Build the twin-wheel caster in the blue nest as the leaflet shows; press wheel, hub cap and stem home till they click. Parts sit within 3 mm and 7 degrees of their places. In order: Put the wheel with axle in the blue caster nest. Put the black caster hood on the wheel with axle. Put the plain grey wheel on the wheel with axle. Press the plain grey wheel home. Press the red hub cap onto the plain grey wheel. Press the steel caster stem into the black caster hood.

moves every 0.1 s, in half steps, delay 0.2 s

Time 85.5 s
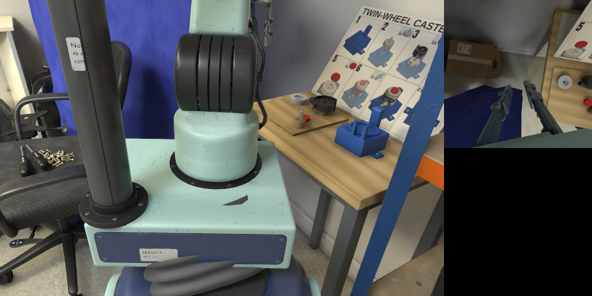C531 R533561528513598517579500439033e504473432

R510500479 B510505500
R510500479 B511505500
R511500477 B511505500
R511498477 B512506500
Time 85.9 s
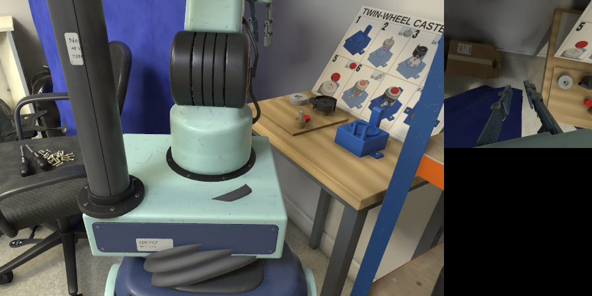C531 R533561528513598517579500439033e503470433

R511500477 B512506500
R513500477 B513506500
R513500475 B513506500
R513500473 B513506500
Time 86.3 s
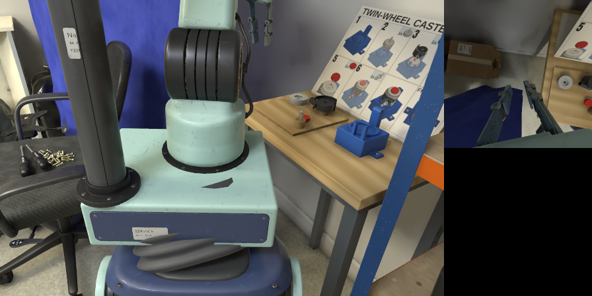C531 R533561528513598517579500439033e501467435

R513500473 B513507500
R514500472 B514507500
R514500472 B515507500
R514500472 B515507500
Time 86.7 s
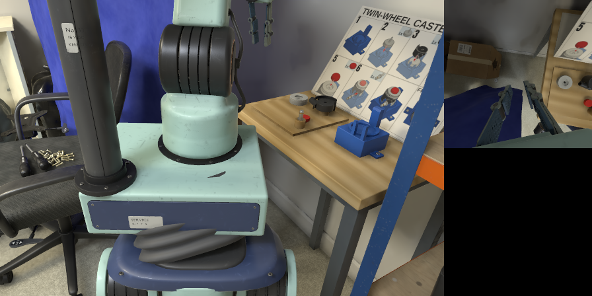C531 R533561528513598517579500439033e499464436

R514500470 B515507500
R512500471 B514507500
R516500470 B515507500
R516500470 B515507500
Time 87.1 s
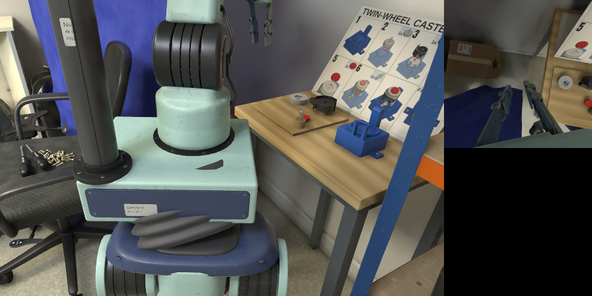C531 R533561528513598517579500439033e496461438

R516500470 B516507500
R516500468 B516508500
R516500470 B516508500
R514500470 B515508500
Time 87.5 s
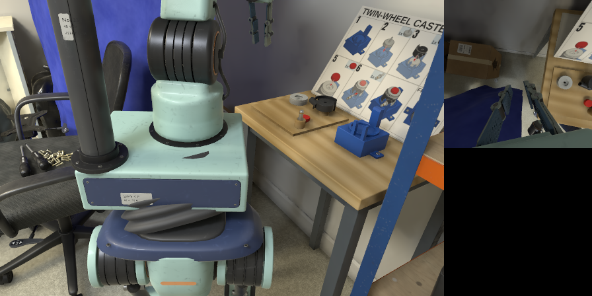C531 R533561528513598517579500439033e494458441

R516500468 B516507500
R516498468 B516507500
R516500470 B516507500
R516500468 B515508499
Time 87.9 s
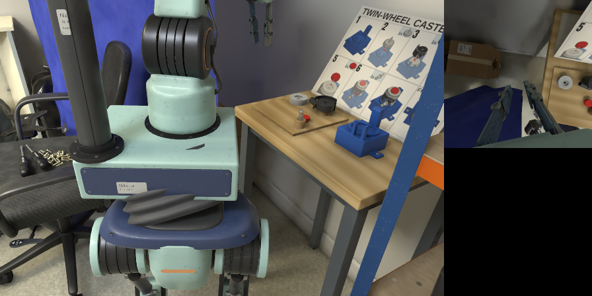C531 R533561528513598517579500439033e491456443

R516500470 B515508499
R516500470 B515507500
R516500470 B516507501
R514500470 B516507500
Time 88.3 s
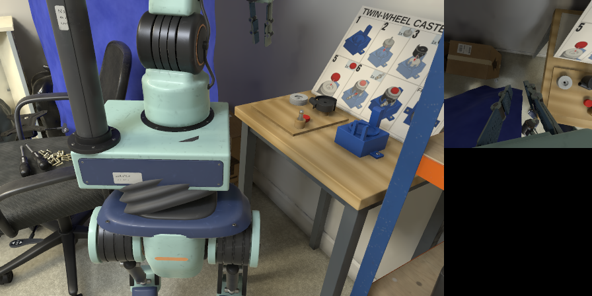C531 R533561528513598517579500439033e489454445

R512500471 B515508500
R514500470 B514507500
R514500470 B514507500
R516500472 B515507500
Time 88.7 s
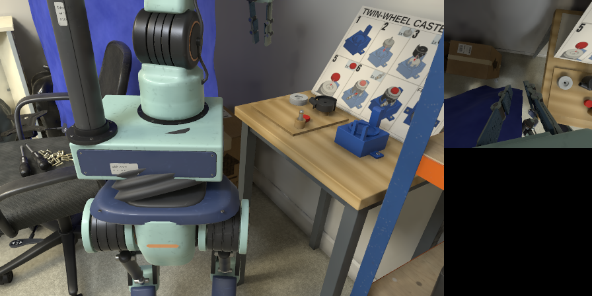C531 R533561528513598517579500439033e486452448

R514500472 B515507500
R513500475 B514506500
R514500472 B513506500
R513500475 B513506500
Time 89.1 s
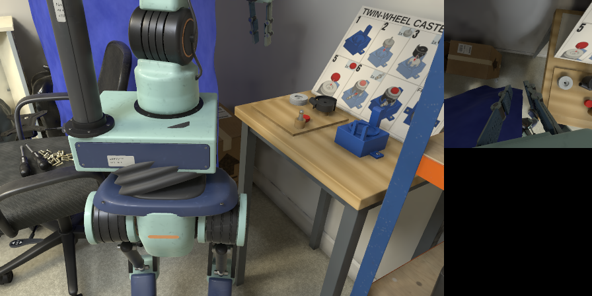C531 R533561528513598517579500439033e483451450

R511500475 B512506500
R511500475 B512506500
R513500477 B512506500
R512500479 B512506500
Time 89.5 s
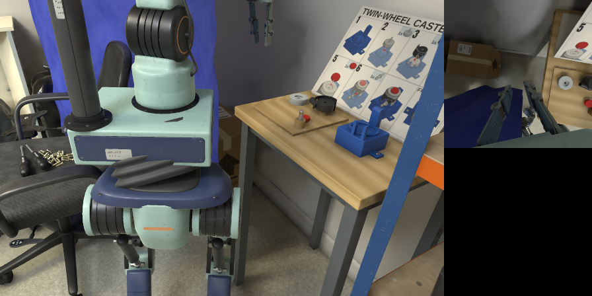C531 R533561528513598517579500439033e480450453

R510500479 B511505500
R510500479 B510505500
R510500479 B510505500
R508500482 B509504500
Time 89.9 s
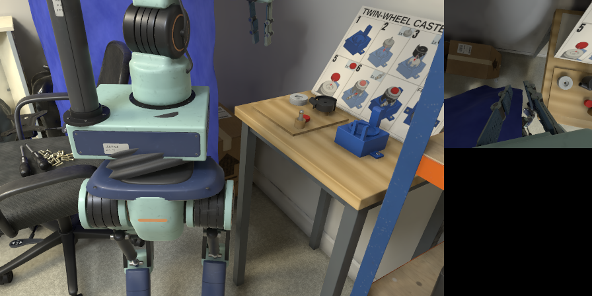C531 R533561528513598517579500439033e478449455

R509500484 B508504500
R509500484 B508504500
R507500486 B508504500
R507500486 B507503500
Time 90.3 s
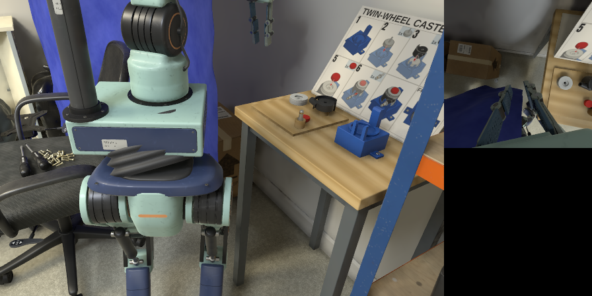C531 R533561528513598517579500439033e476448457

R507500486 B506503500
R506500489 B506503500
R504500491 B505503500
R504500491 B505502500
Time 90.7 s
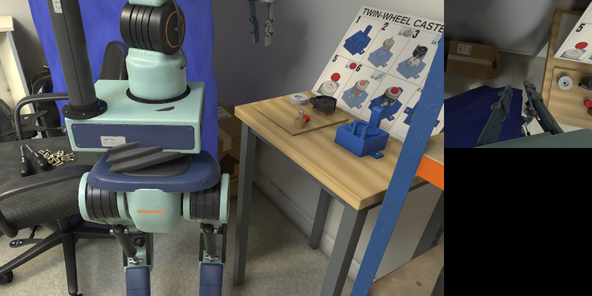C531 R533561528513598517579500439033e474448459

R504500491 B504502500
R503500495 B503501500
R501500496 B502501500
R503500495 B502501500
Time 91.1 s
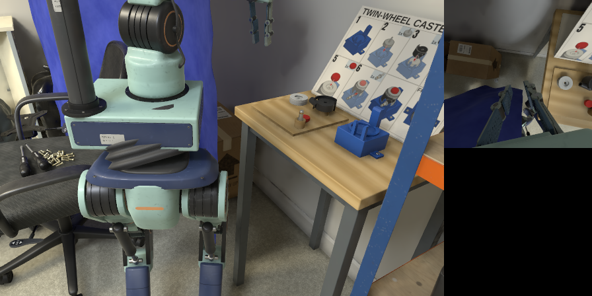C531 R533561528513598517579500439033e473448460

hold
R500500498
hold
hold
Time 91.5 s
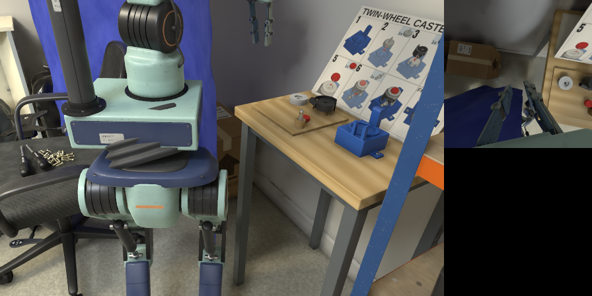C531 R533561528513598517579500439033e473448460

hold
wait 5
R500506500
R500514500e500514500
R500522500e500524498
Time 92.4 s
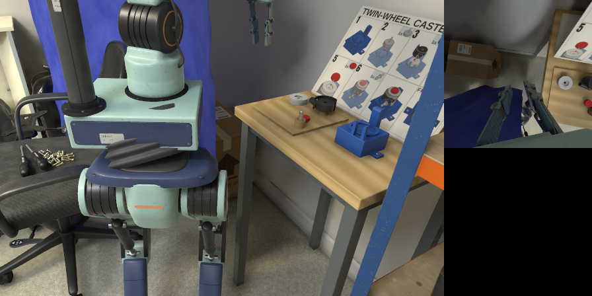C531 R533561528513598517579500439033e473448460

R500528500e500532498
R500536500e500536500
R500544500e500540502
R500548500e501540504
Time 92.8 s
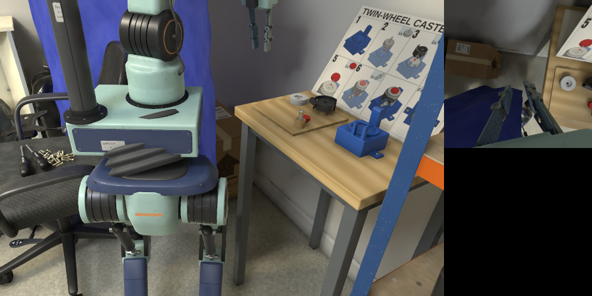C531 R533566528513598517579500439033e473452460

R500548500e501542504
R500544500e500542502
R500540500e500542498
R500540500e500542498
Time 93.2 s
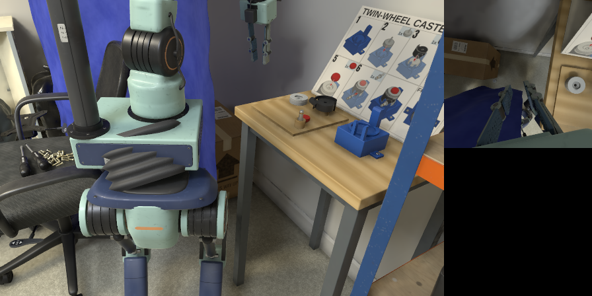C531 R533576528513598517579500439033e473461461

R502540500e500542498
R500542500e500542500
R500542500e500542500
R500542500e500542500
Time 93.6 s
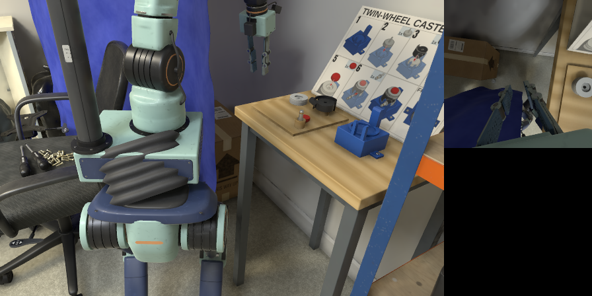C531 R533586528513598517579500439033e473470461

R500542500e500542500
R500540500e500540500
R500540500e500540500
R500538500e500540498
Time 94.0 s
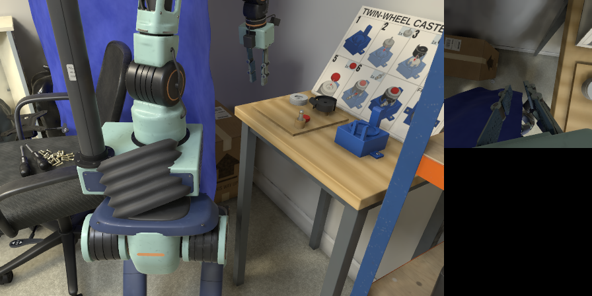C531 R533595528513598517579500439033e473479461

R500542500e500542500
R500540500e500542500
R500542500e500542500
R500544500e500542500
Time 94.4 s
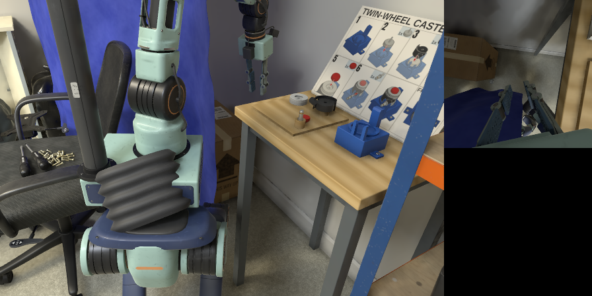C531 R533604528513598517579500439033e473488461

R500540500e500540500
R500538500e500540500
R500540500e500542500
R500540500e500540498
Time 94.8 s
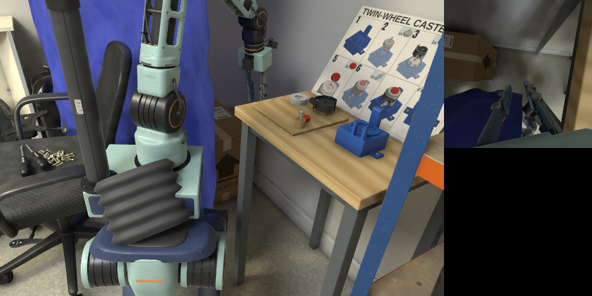C531 R533613528513598517579500439033e473497461

R500542500e500542500
R500542500e500542500
R500542500e500542500
R500540500e500540500
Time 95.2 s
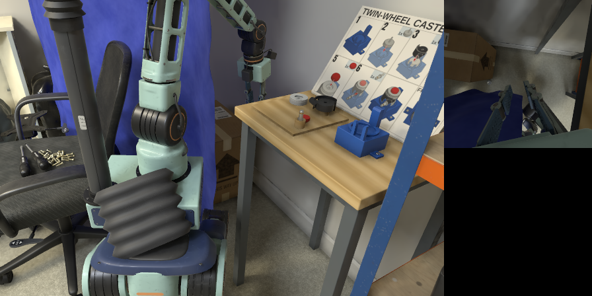C531 R533622528513598517579500439033e473506461

R500540500e500540500
R500540500e500540498
R500534500e497540497
R500524500e497536495
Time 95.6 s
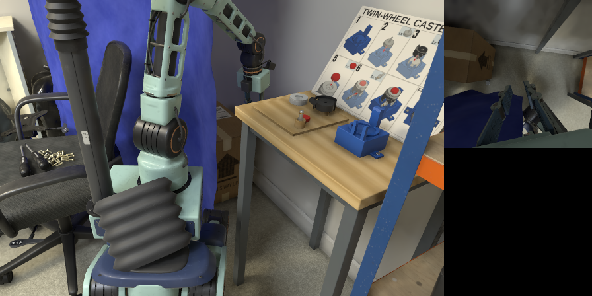C531 R533631528513598517579500439033e473515461

R498518500e497526497
R500510500e500512498
R500504500
hold
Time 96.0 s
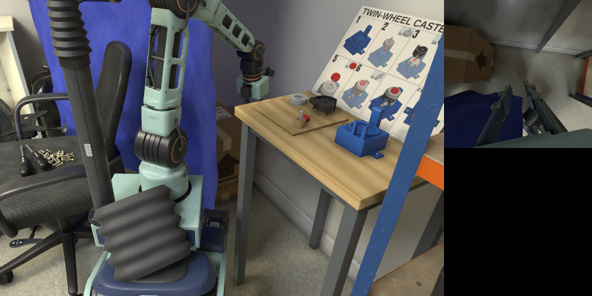C531 R533636528513598517579500439033e473523460

hold
hold
R489520517500498500500
R479540533502496500500
R471556545502494500500
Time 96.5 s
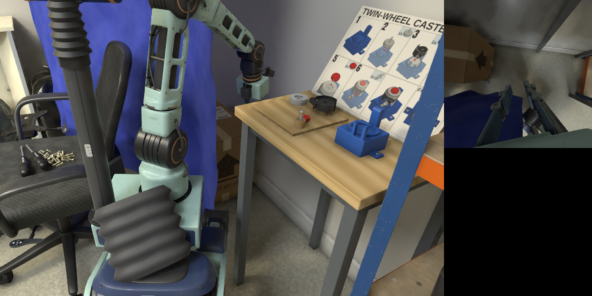C531 R533636528513598517579500439033e473523460

R467558548504494499500
R464564551504492499500
R465564548504492499500
R467564546504492499500
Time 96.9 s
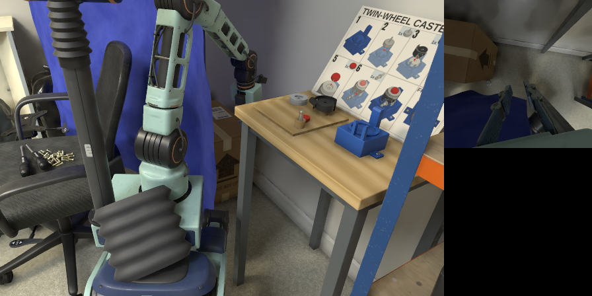C531 R527647537513597519581501442033e475526469

R465566546506490499500
R468570544506490499500
R468572540506490499500
R469574537506488499500
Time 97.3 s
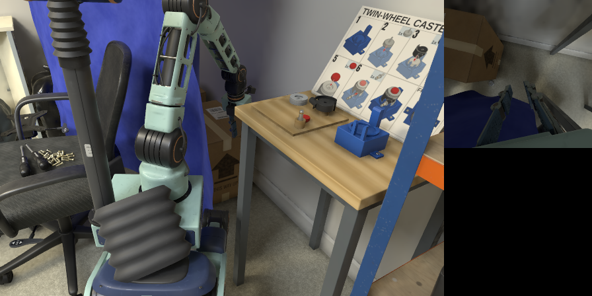C531 R520661548512597522585501447033e477531481

R470574533506488499500
R470574531506488499500
R469578529506488499500
R471578527506488499500
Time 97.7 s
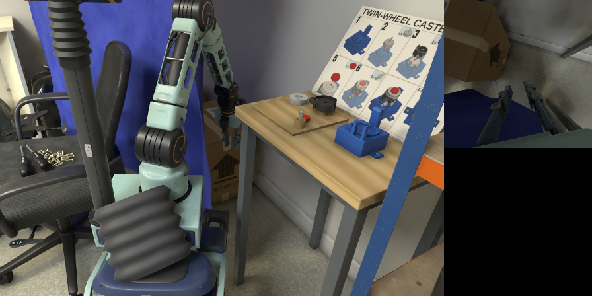C531 R513677556511596526589502454033e481539493

R469578525506488499500
R468578523506488499500
R468580521506486499500
R467576519506486499500
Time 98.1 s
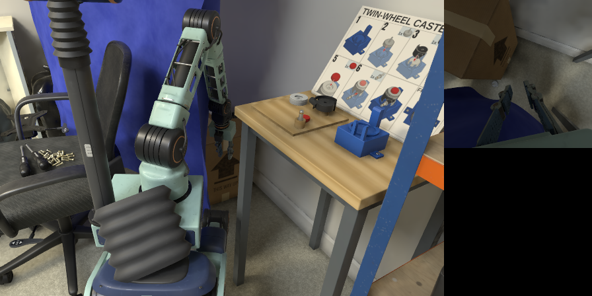C531 R507695562510595531593502463033e486549504

R467576519506488499500
R463578518506488499500
R463578516506488499500
R463576516506488499500
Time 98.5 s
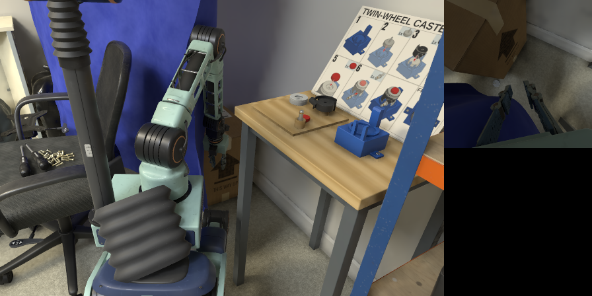C531 R499712567508593535596503472033e490563514

R459578517506488499500
R459574517506488499500
R459576517506488499500
R459572517506488499500
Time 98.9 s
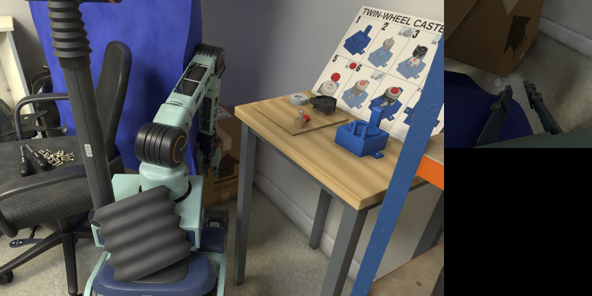C531 R491729571505592539598502481033e490579523

R455574518506488499500
R455572518506490499500
R455572520504490499500
R454570522504490499500
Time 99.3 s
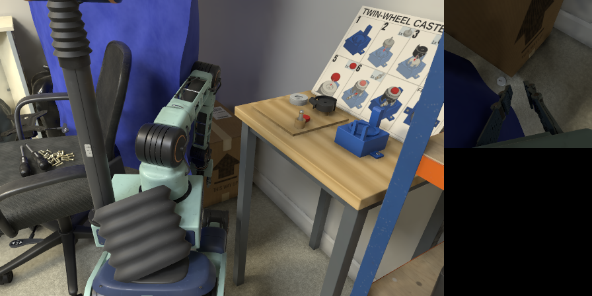C531 R482746575502590543600502491033e486596528

R452572523504492499500
R452570523504492499500
R452568525504492499500
R453566527504492499500
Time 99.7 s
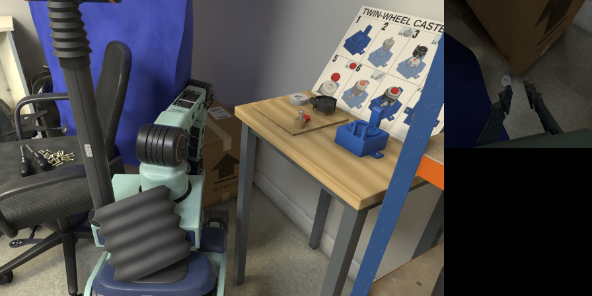C531 R472761580500589546600501498033e479613531

R453566527504494499500
R460554521
R469542517
R480526512
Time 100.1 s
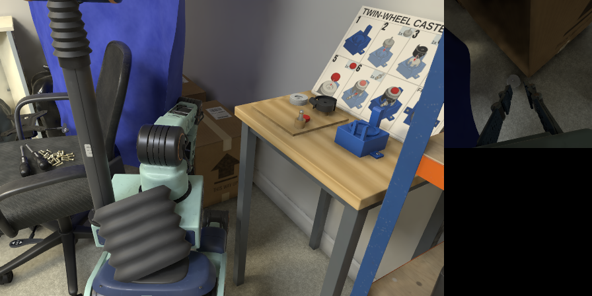C531 R461776586498588548600501503033e470630531

R489516506
R495506503
hold
R500500500
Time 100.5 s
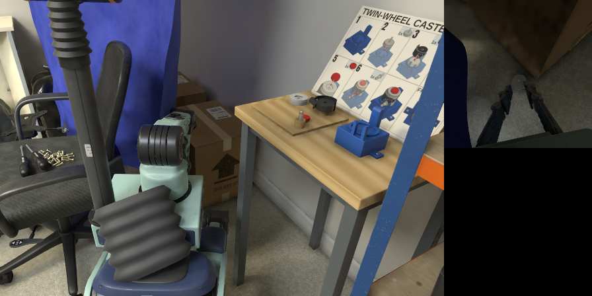C531 R456783588498588548600500503033e465638529

hold
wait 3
R502516510496498499500
R502532520494498499500
R501540524496500499500
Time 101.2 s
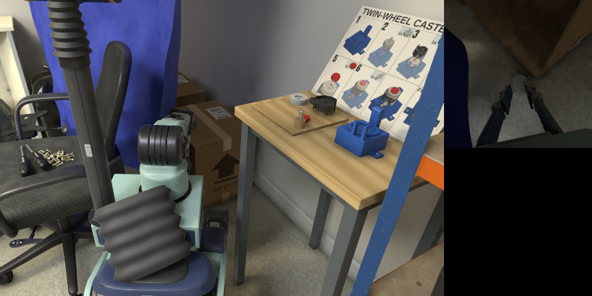C531 R456783588498588548600500503033e464638529

R501538524
R501534522
R502528518
R503520512
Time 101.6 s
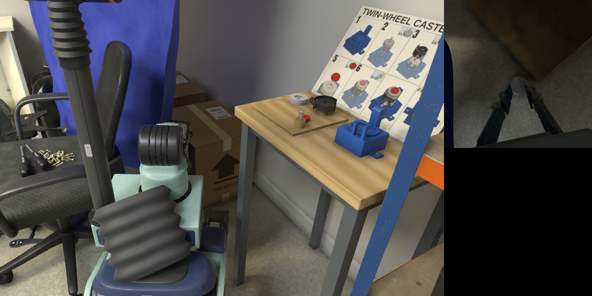C531 R457790593498589545600500504033e461649525

R500512508
hold
hold
hold
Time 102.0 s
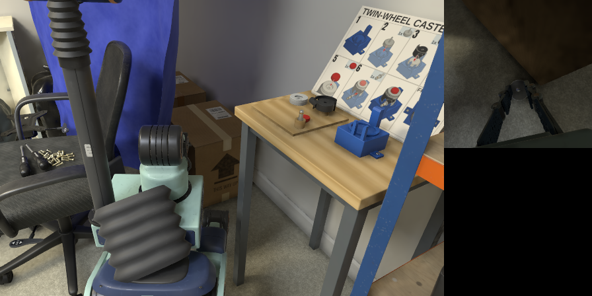C531 R457796596498589545600500504033e460658520

R500500500500500500468
hold
hold
hold
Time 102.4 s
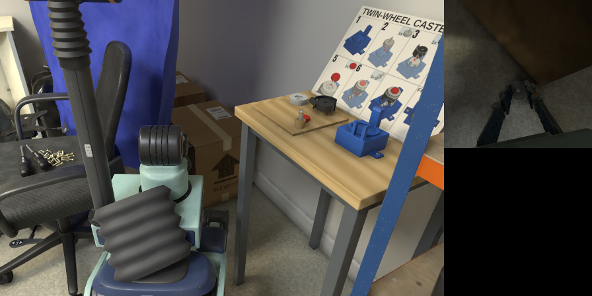C531 R457796597498589545600500504031e459658520

hold
hold
hold
hold
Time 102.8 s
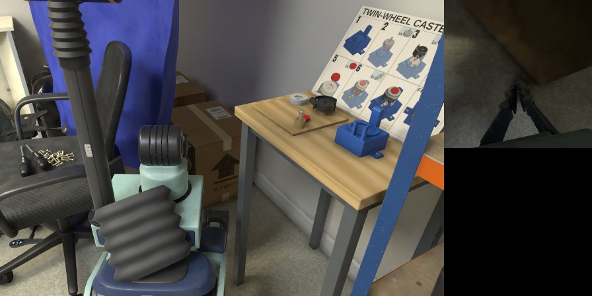C531 R457796597498589545600500504007e459658520

R500478492
R499452484
R501432477
R508422470
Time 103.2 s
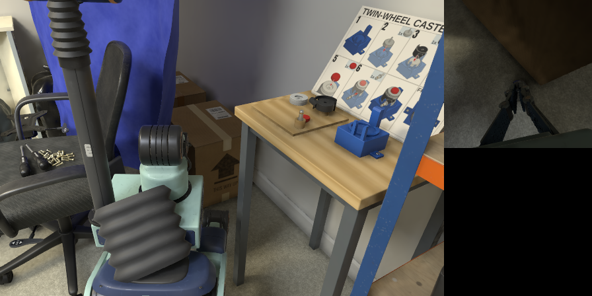C531 R457794596498589545600500504007e460655522

R517420466
R531424463498502500500
R539432461498506500500
R547432463500508500500e554420505
